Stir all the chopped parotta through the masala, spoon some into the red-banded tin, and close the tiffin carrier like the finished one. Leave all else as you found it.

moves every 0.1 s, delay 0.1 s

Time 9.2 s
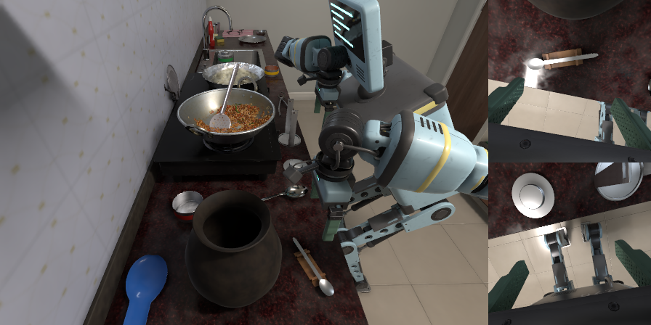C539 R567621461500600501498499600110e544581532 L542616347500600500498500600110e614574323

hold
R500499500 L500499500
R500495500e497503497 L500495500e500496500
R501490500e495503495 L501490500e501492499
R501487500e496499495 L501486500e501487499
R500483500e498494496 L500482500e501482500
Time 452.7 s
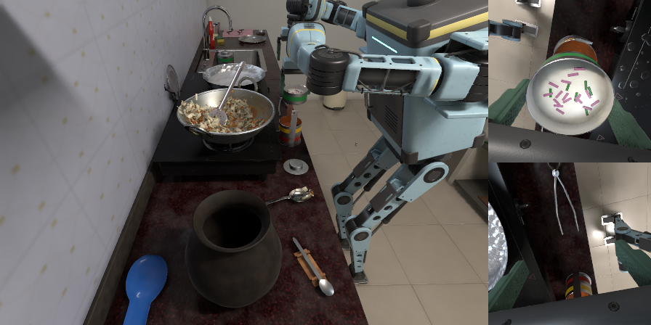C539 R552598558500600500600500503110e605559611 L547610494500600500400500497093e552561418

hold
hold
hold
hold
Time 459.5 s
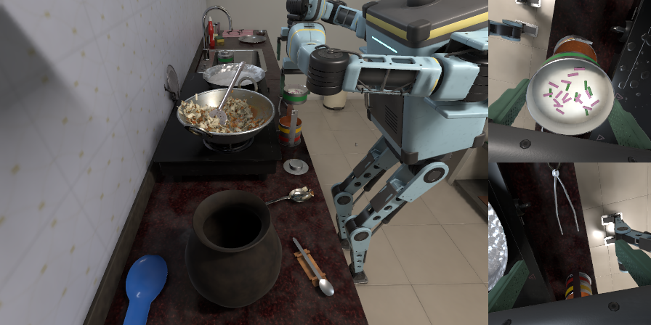C539 R552598558500600500600500503110e605559611 L547610494500600500400500497093e552561418

hold
hold
hold
hold
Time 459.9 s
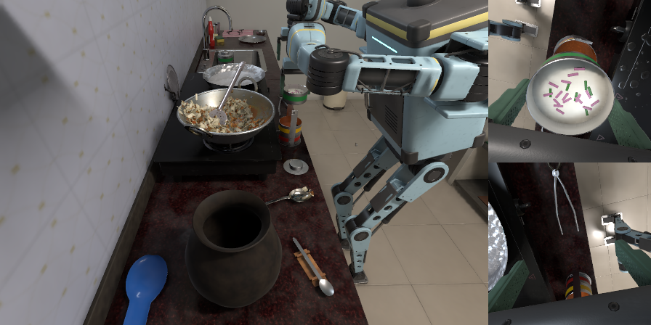C539 R552598558500600500600500503110e605559611 L547610494500600500400500497093e552561418

hold
hold
hold
hold
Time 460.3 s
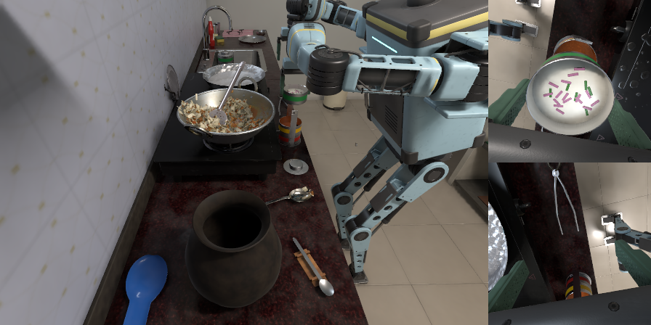C539 R552598558500600500600500503110e605559611 L547610494500600500400500497093e552561418

hold
hold
hold
L497504496
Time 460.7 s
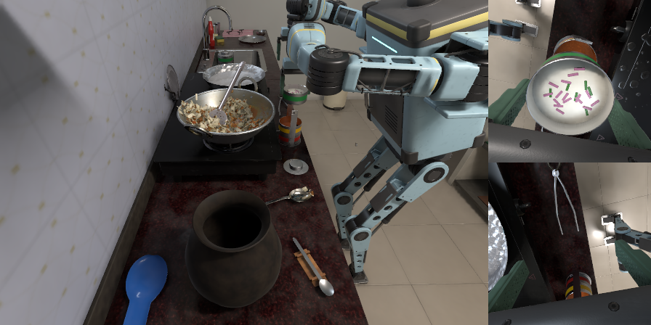C539 R552598558500600500600500503110e605559611 L547610494500600500400500497093e552561418

L494509492
L496513494
L499517498
L500522500
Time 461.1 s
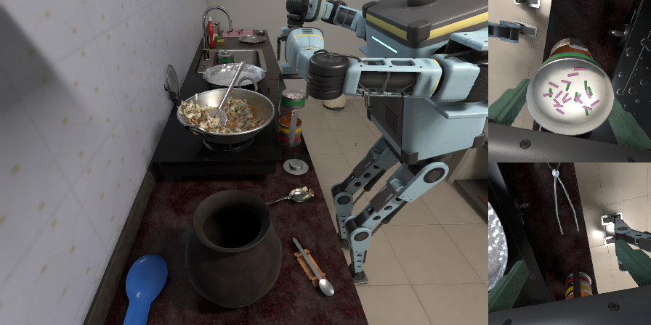C539 R552598558500600500600500503110e605559611 L545614492500600500400500497093e551563416

L500526500501500500500
L500528500
L500526500
L500520500
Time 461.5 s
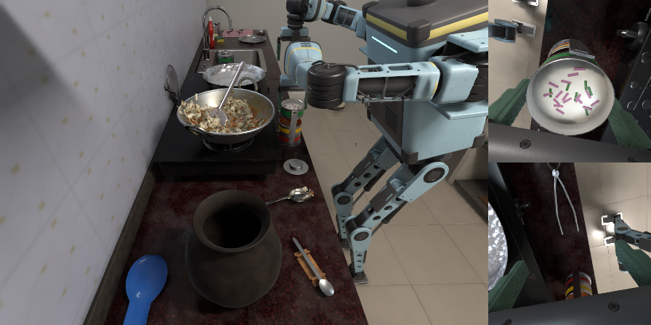C539 R552598558500600500600500503110e605559611 L545626492500600500400500497093e552569415

L501513500
L500510500
L500508500
L500504500
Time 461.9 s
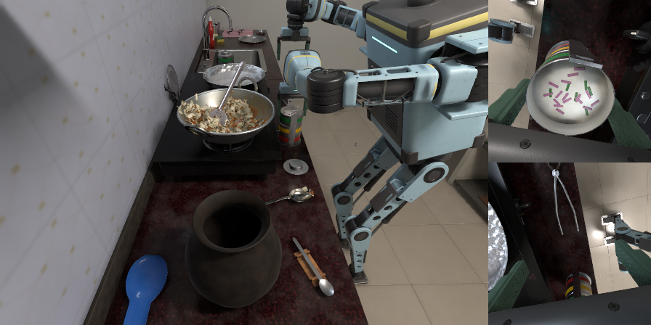C539 R552598558500600500600500503110e605559611 L545633492500600500400500497093e552573416

L500501500
hold
hold
hold
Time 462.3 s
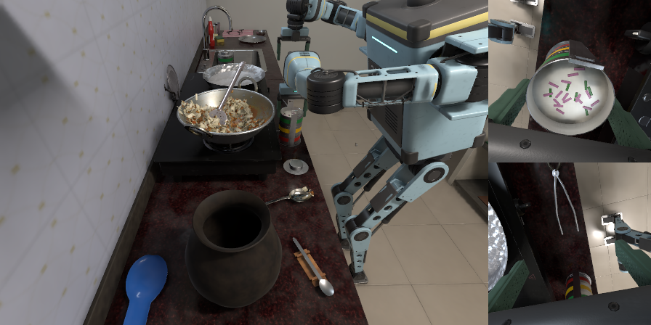C539 R552598558500600500600500503110e605559611 L545633492500600500400500497093e552573416

hold
hold
hold
hold
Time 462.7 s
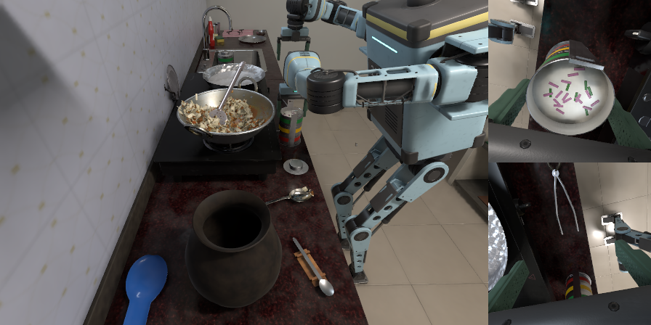C539 R552598558500600500600500503110e605559611 L545633492500600500400500497093e552573416

hold
hold
hold
hold
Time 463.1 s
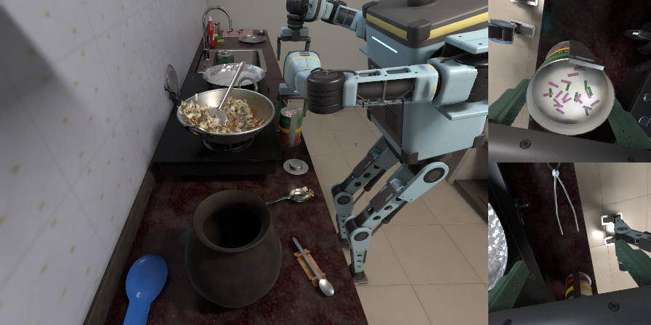C539 R552598558500600500600500503110e605559611 L545633492500600500400500497093e552573416

hold
hold
hold
hold
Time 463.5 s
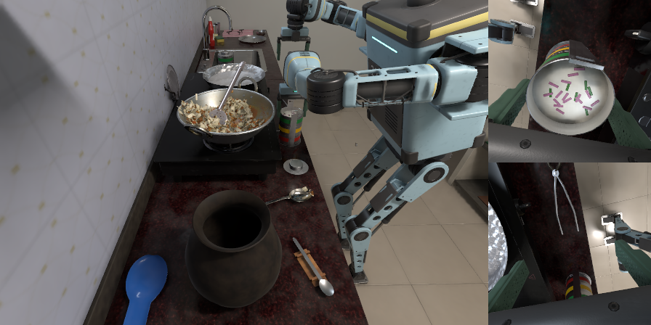C539 R552598558500600500600500503110e605559611 L545633492500600500400500497093e552573416

hold
hold
hold
hold
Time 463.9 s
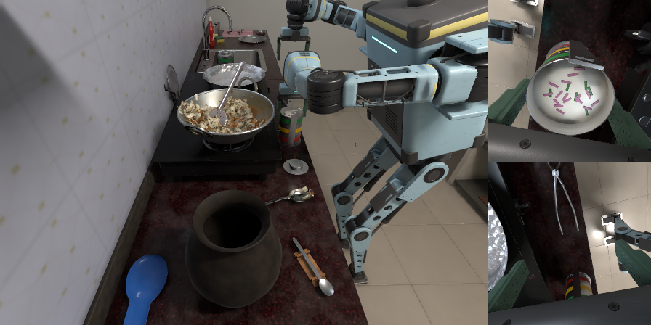C539 R552598558500600500600500503110e605559611 L545633492500600500400500497093e552573416

hold
hold
hold
hold
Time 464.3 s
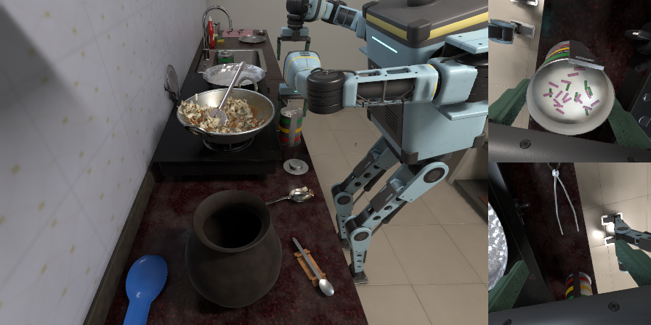C539 R552598558500600500600500503110e605559611 L545633492500600500400500497093e552573416

hold
hold
hold
hold
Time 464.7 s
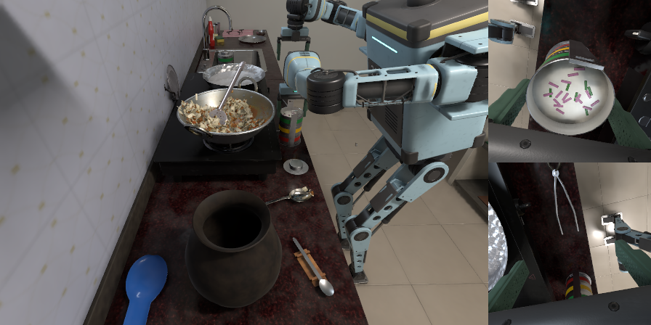C539 R552598558500600500600500503110e605559611 L545633492500600500400500497093e552573416

hold
hold
hold
hold
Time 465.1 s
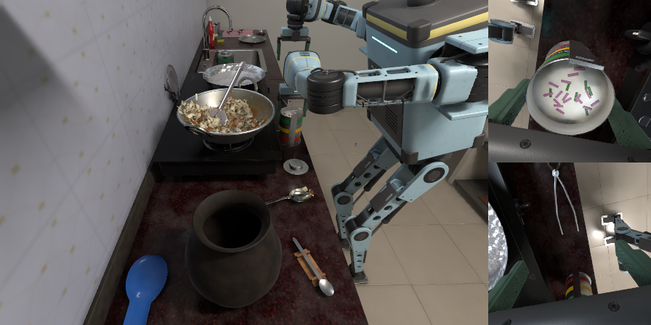C539 R552598558500600500600500503110e605559611 L545633492500600500400500497093e552573416

hold
hold
hold
hold
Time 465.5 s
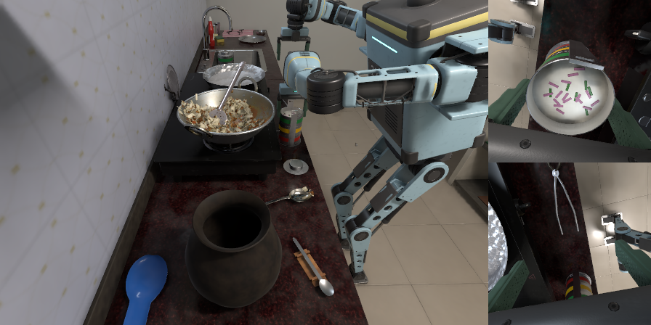C539 R552598558500600500600500503110e605559611 L545633492500600500400500497093e552573416

hold
hold
hold
hold
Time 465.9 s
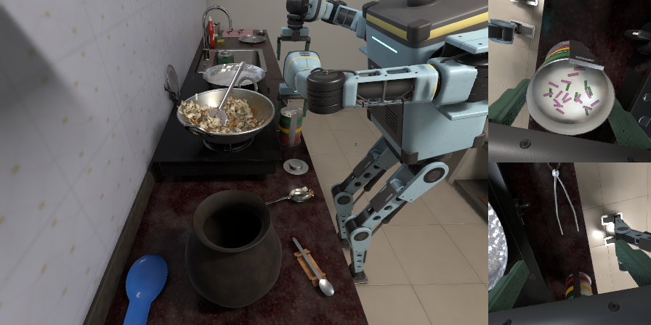C539 R552598558500600500600500503110e605559611 L545633492500600500400500497093e552573416

hold
hold
hold
hold
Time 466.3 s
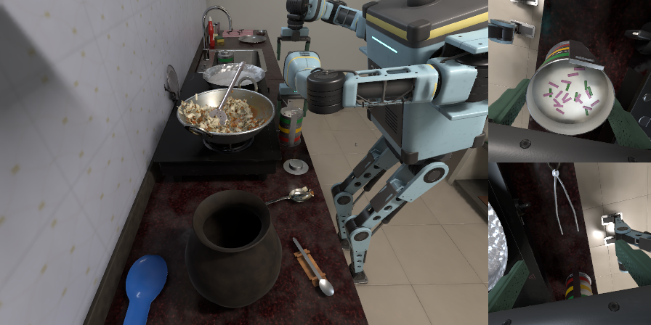C539 R552598558500600500600500503110e605559611 L545633492500600500400500497093e552573416

hold
hold
hold
hold
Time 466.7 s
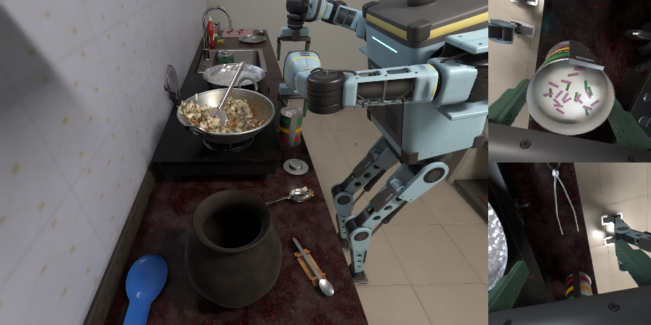C539 R552598558500600500600500503110e605559611 L545633492500600500400500497093e552573416

hold
hold
hold
hold
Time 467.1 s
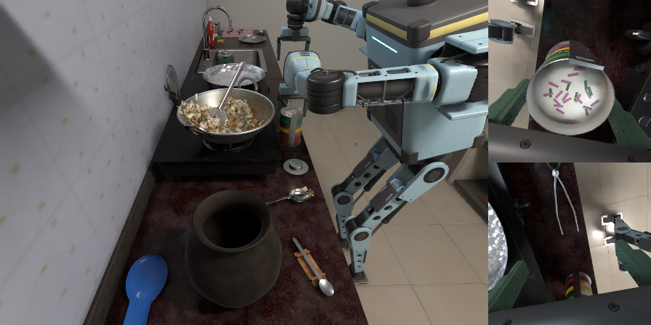C539 R552598558500600500600500503110e605559611 L545633492500600500400500497093e552573416

hold
hold
hold
hold
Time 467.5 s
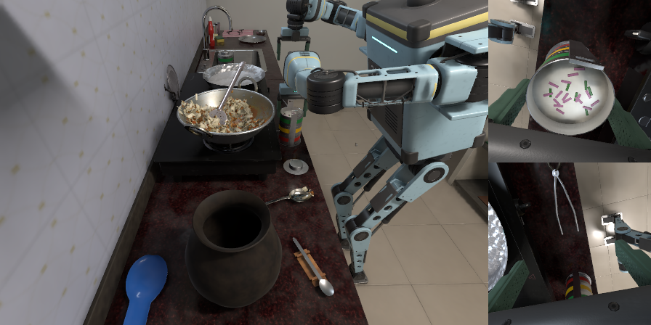C539 R552598558500600500600500503110e605559611 L545633492500600500400500497093e552573416

hold
hold
hold
hold
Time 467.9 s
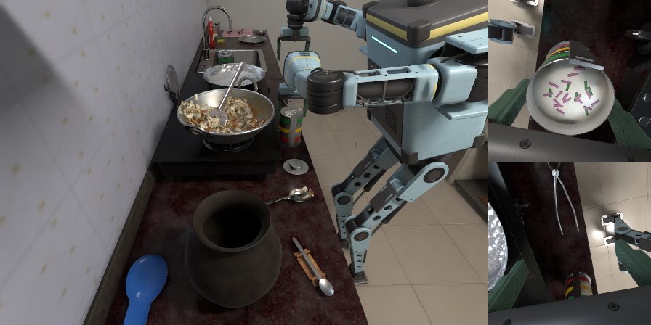C539 R552598558500600500600500503110e605559611 L545633492500600500400500497093e552573416

hold
hold
hold
hold
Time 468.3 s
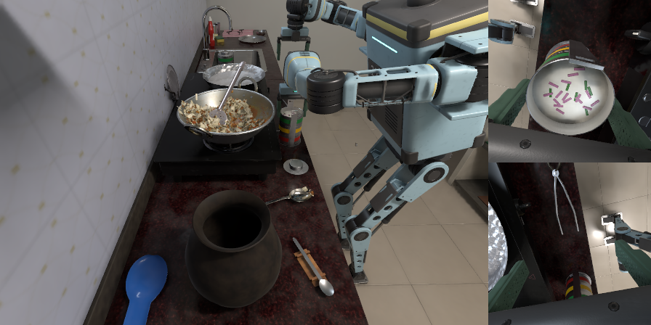C539 R552598558500600500600500503110e605559611 L545633492500600500400500497093e552573416

hold
hold
hold
hold
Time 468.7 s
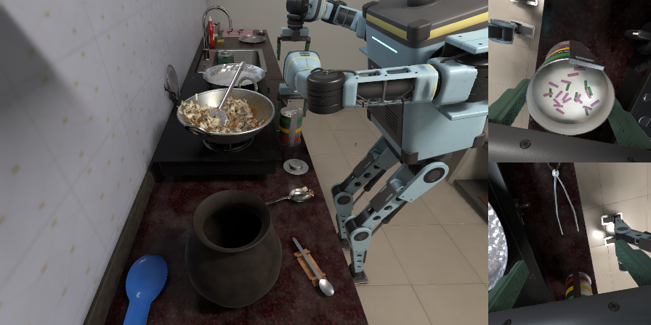C539 R552598558500600500600500503110e605559611 L545633492500600500400500497093e552573416

hold
hold
hold
hold
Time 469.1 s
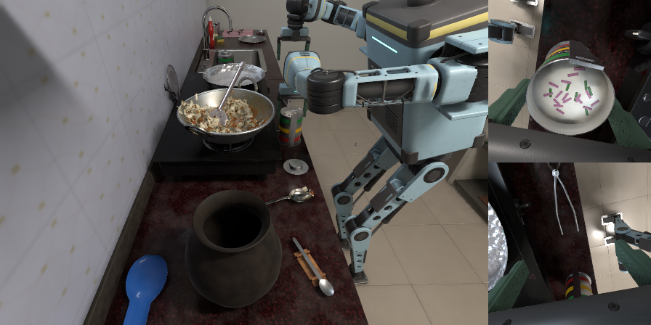C539 R552598558500600500600500503110e605559611 L545633492500600500400500497093e552573416

hold
hold
hold
hold
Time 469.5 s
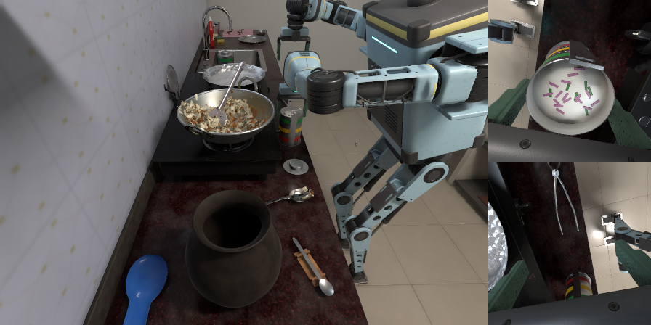C539 R552598558500600500600500503110e605559611 L545633492500600500400500497093e552573416

hold
hold
hold
hold
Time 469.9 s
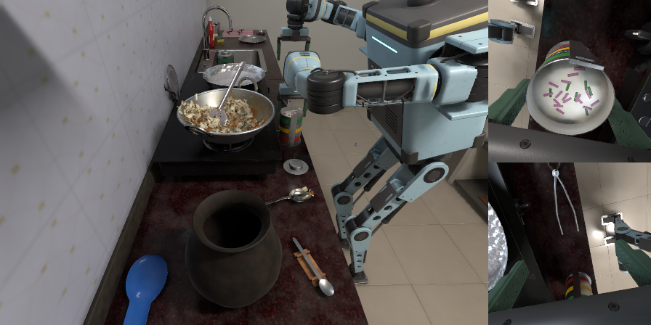C539 R552598558500600500600500503110e605559611 L545633492500600500400500497093e552573416

hold
hold
hold
hold
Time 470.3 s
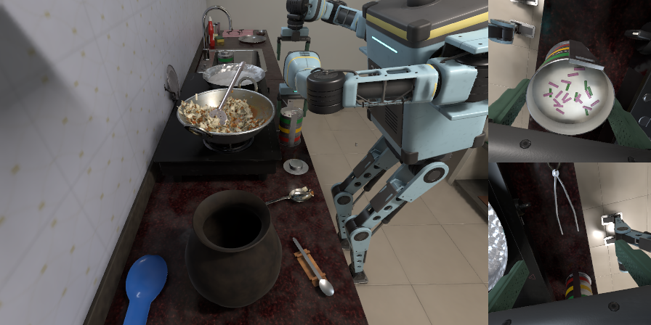C539 R552598558500600500600500503110e605559611 L545633492500600500400500497093e552573416

hold
hold
hold
hold
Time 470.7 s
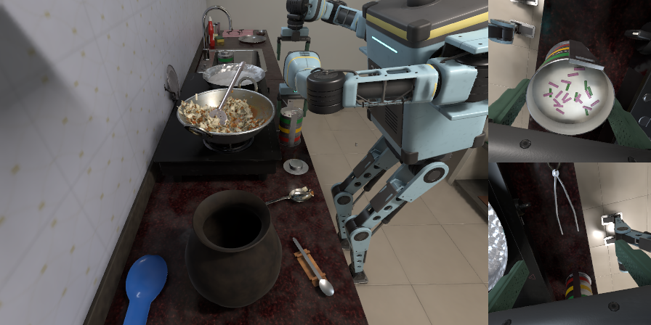C539 R552598558500600500600500503110e605559611 L545633492500600500400500497093e552573416

hold
hold
hold
hold
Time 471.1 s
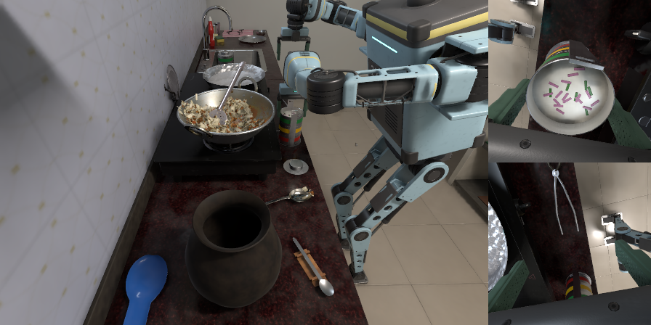C539 R552598558500600500600500503110e605559611 L545633492500600500400500497093e552573416

hold
hold
hold
hold
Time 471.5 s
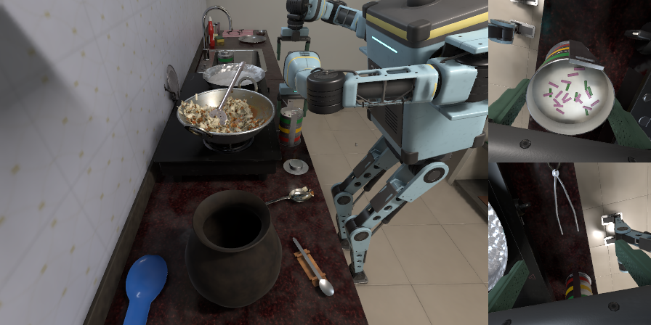C539 R552598558500600500600500503110e605559611 L545633492500600500400500497093e552573416

hold
hold
hold
hold
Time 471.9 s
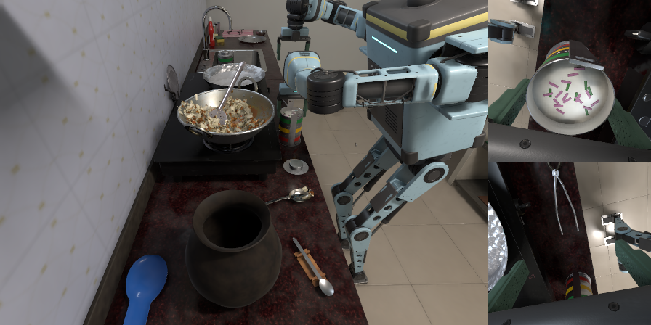C539 R552598558500600500600500503110e605559611 L545633492500600500400500497093e552573416

hold
hold
hold
hold
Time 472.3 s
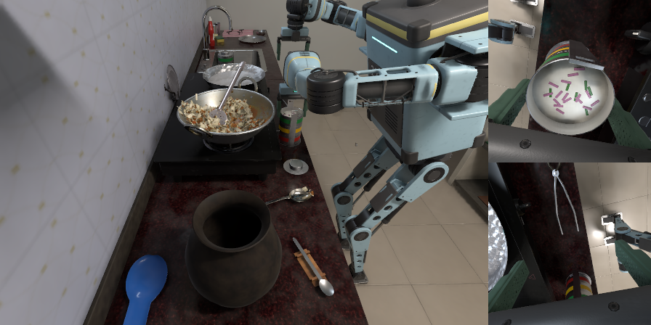C539 R552598558500600500600500503110e605559611 L545633492500600500400500497093e552573416

hold
hold
hold
hold
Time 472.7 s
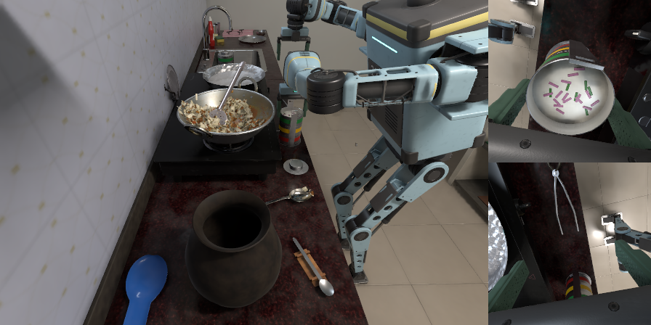C539 R552598558500600500600500503110e605559611 L545633492500600500400500497093e552573416

hold
hold
hold
hold
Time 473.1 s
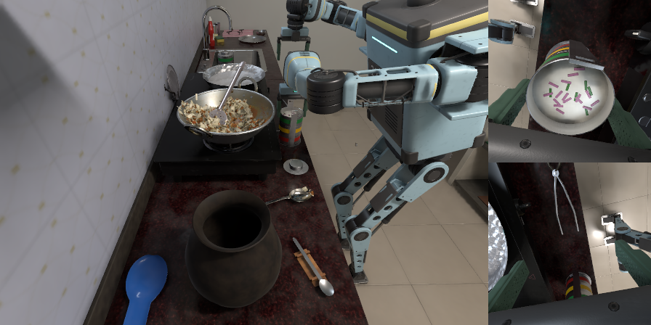C539 R552598558500600500600500503110e605559611 L545633492500600500400500497093e552573416

hold
hold
hold
hold
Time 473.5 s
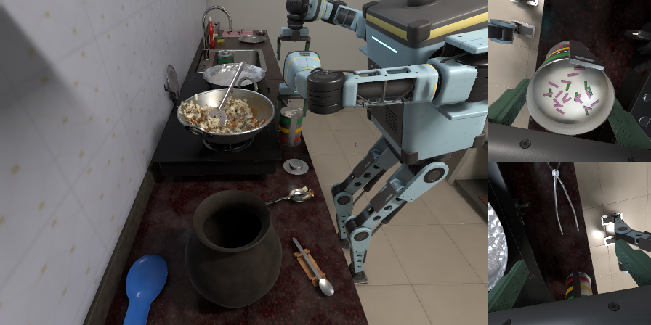C539 R552598558500600500600500503110e605559611 L545633492500600500400500497093e552573416

hold
hold
hold
hold
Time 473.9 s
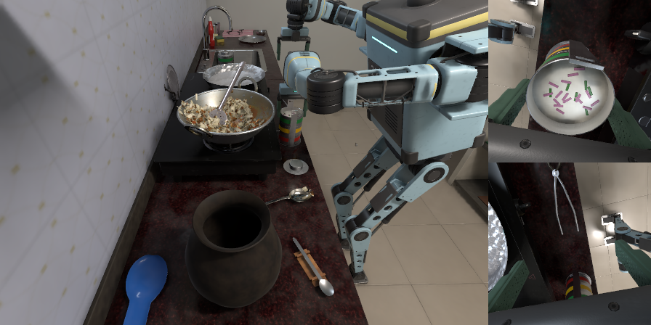C539 R552598558500600500600500503110e605559611 L545633492500600500400500497093e552573416

hold
hold
hold
hold
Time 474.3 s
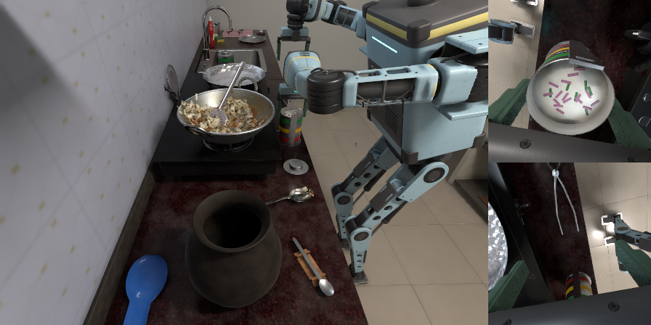C539 R552598558500600500600500503110e605559611 L545633492500600500400500497093e552573416

hold
hold
hold
hold
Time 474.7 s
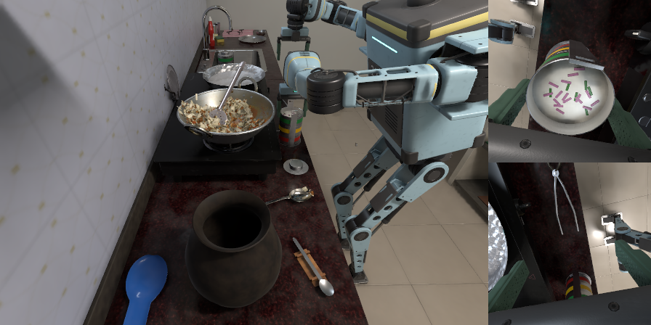C539 R552598558500600500600500503110e605559611 L545633492500600500400500497093e552573416

L500500500
L500500500500500500517
hold
hold
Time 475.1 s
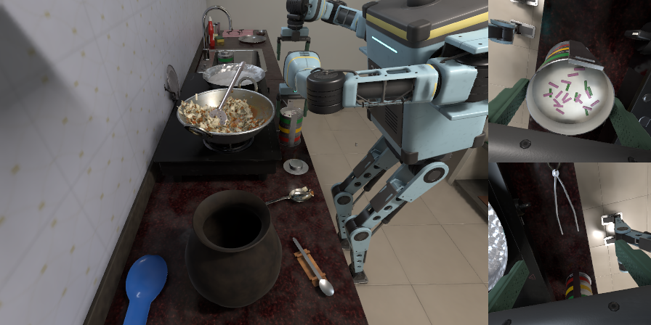C539 R552598558500600500600500503110e605559611 L545633492501600500400501497106e552573416

hold
L500499500
L500491500
L500480500
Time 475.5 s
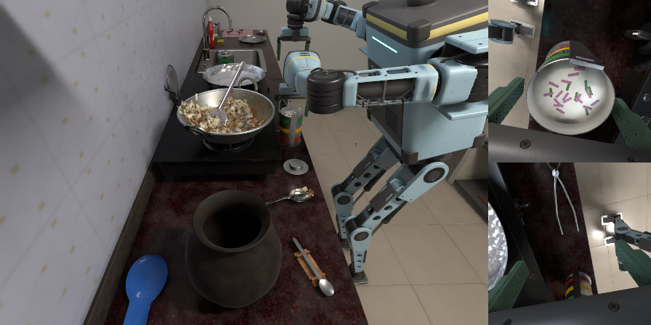C539 R552598558500600500600500503110e605559611 L545633492500600500400500497110e552573416

L500467500
L500458497500499500497
L504460483500493497500
L508469468501487494497
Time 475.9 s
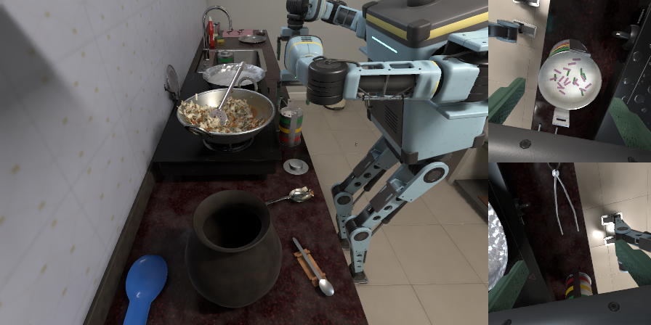C539 R552597558500600500600500503110e605559611 L546617491501600501400501495107e551566415

L510478457501483493500
L512483452501480492496
L512486451501479491500e505498447
L510489451501478491497
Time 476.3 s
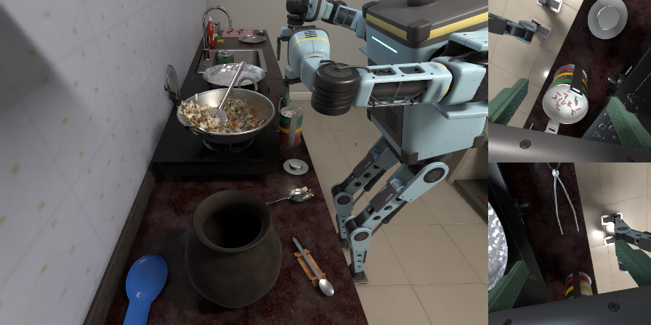C539 R552598558500600500600500503110e605559611 L550607472511599504406512469100e551563397

L508490454501479491500
R500500498 L506492457501480491496
R499501491 L505494455501478491500
R499501481500500500495e485497495 L504494452501477491497
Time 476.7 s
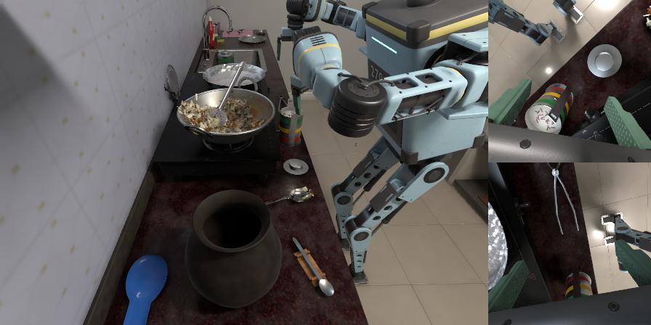C539 R552598557500600500600500503110e605559611 L554603452521597512423524441093e557564374

R498502467 L501494455501478491500
R498502456500500501497 L499496459501480491497
R498504451500500500500 L498499458501479491500
R497503449500501500496 L496499456501477491497
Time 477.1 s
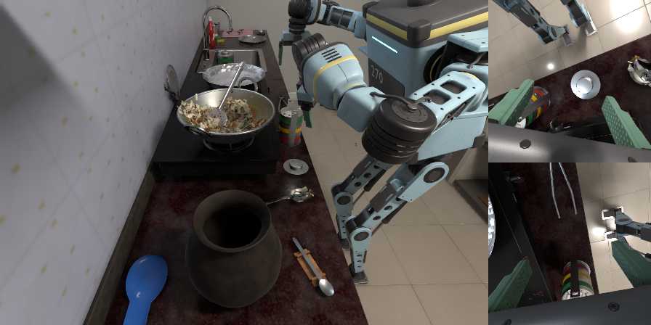C539 R552599541499600500600501503102e594559607 L555601432528593522451534420087e569565354

R498503448e453499469 L495500456501477491500
R499503447500500500497e455498465 L495500457501479491497e533498471
R498503447e457499461 L494502459501479491500
R497502448499500500496e461499458 L492502460501478491496
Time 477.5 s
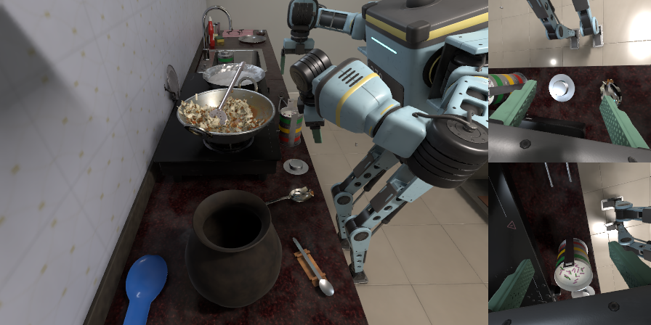C539 R551600518499600501600501502095e573559593 L553601413531588535485541410081e584566339

R498504448e465500457 L492505458501477491500
R498504448499500500497 L492506456501477491497
R498505448500500500500 L493506458501478491500
R498507448 L493508461501480492497
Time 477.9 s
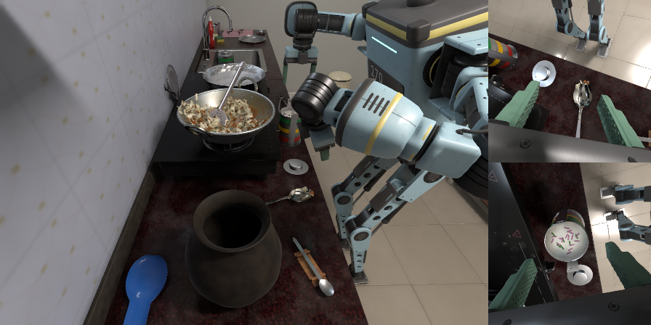C539 R550602495499600500600501502088e557559574 L549603394529583547523542412074e598565330

R498508448 L493509460501478492500
R498509449499500500495 L493510457501476491497
R498509450 L495511458501478491500
R498510449 L496511461501480491497
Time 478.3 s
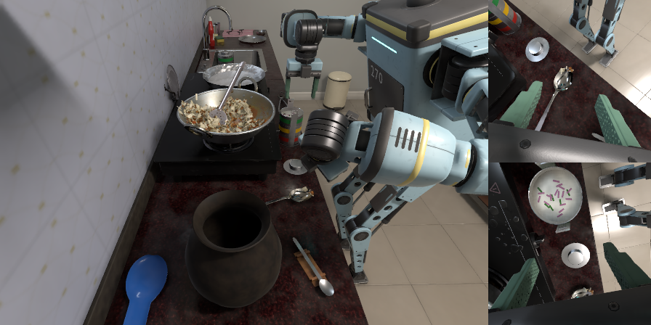C539 R549605473500600500600500502083e548561551 L547607375521579558557539427068e608565326

R498513450 L497512461501479491500
R497517453500500500497 L498515458501477491496
R497528461 L500517456501475491500
R497539471 L501519453501474490497
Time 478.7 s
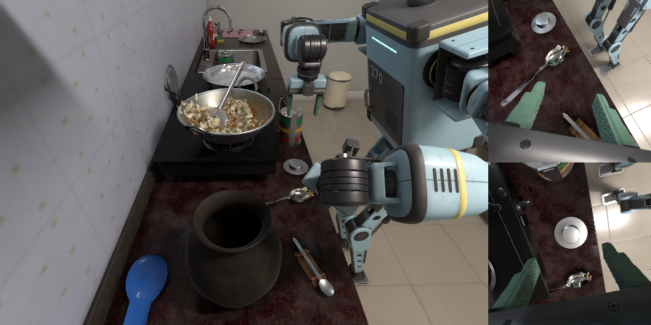C539 R548612451500600501600500502080e546563529 L546613357511575565582530452061e615565324

R497545484 L502520452501474490500
R497544493499500501500 L503521454501475490496
R498535497 L505523454501475490500
R499523498 L506524454501475490497
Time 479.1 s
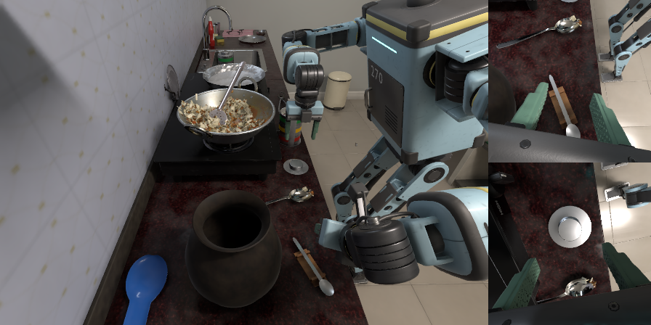C539 R547631444500600501600500502080e547572521 L547622336496573569598517489054e620566323

R499511499 L506525455501476490500
L506526460501478491500
L505533471501483494500
L503538483500489496500e487512504
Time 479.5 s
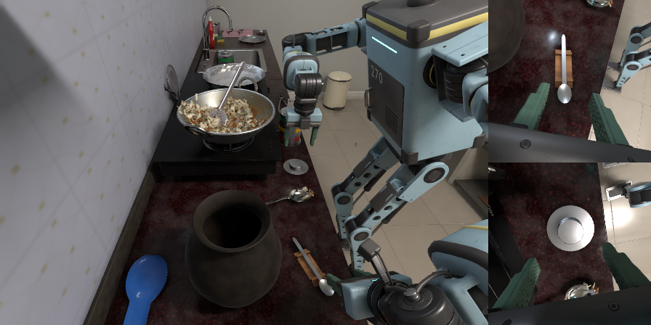C539 R546635444499600500600501502080e548576521 L550633317482573566597503524051e620569324

L500532494500495498500
L498521500
L500512502499500500500
R500500500 L500504501
